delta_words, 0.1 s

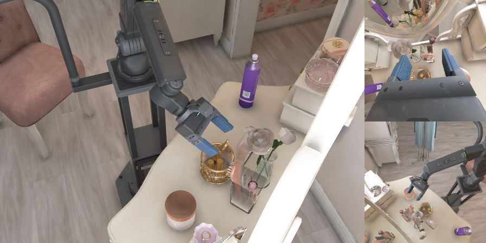R 92 787 557, 76 52 -39, -51 8 -86, 70. Camera 1095, 0 79 61, 100 0 0

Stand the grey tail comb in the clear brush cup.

done
